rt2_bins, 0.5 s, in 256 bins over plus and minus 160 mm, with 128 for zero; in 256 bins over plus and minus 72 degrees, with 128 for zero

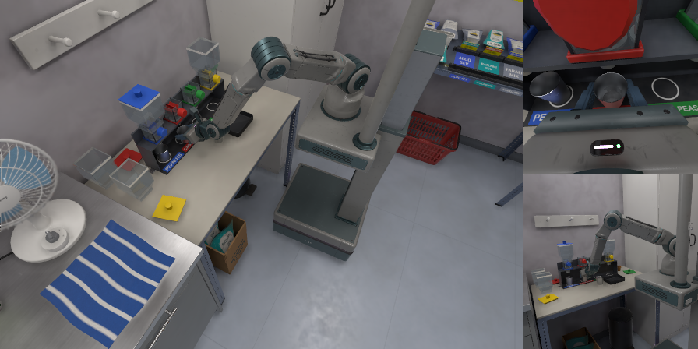R 632 339 53, 86 -4 -50, -4 -100 1, 54. Base. Camera -49 995 940, 25 -54 -80, -90 -43 0

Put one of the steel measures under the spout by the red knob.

0 146 128 123 128 128 128 153 128 128 128
